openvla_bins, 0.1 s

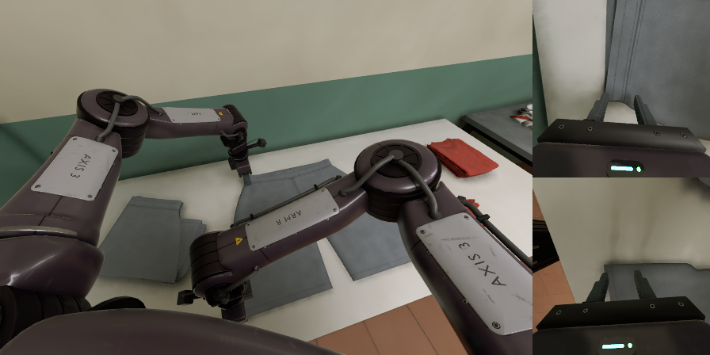R -76 322 520, 0 65 76, -26 -73 63, 46. L -75 -1 800, 14 62 77, 26 73 -63, 46. Base. Head 14 49. Camera 644, 0 -66 -75

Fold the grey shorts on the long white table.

128 132 132 128 128 128 107 129 131 132 126 127 129 107 128 128 128 128 128
